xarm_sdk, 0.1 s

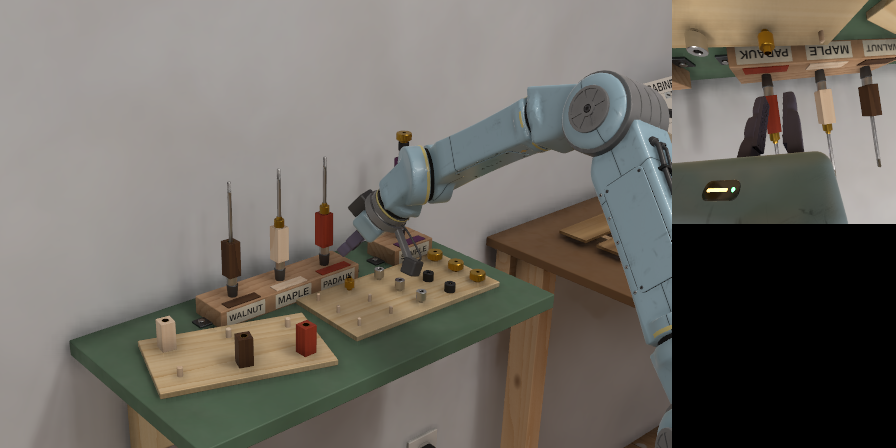R 750 -95 966, 63 21 -75, -32 95 0, 18. Base. Camera -316 831 1598, 70 -60 -39, -64 -77 1
arm.set_servo_cartesian([750.3, -94.7, 966.4, -179.8, 41.3, -160.9])
arm.set_gripper_position(207)
base.move(0.0, 0.0, 0.0)

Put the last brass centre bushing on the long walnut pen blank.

arm.set_servo_cartesian([749.4, -96.4, 964.2, -179.5, 41.5, -160.6])
base.move(0.0, -0.1, 0.0)
